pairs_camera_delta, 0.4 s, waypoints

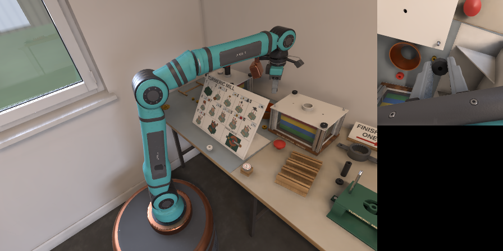R 396 -168 949, 14 78 61, -43 60 -67, 23. Base. Camera 754, -15 -78 -60

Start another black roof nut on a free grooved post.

position x=+17 y=+39 z=+27 rotation rx=-0.1 ry=+0.0 rz=-0.2 grip=-5 | base forward=+0 left=+0 turn_left=+0.0
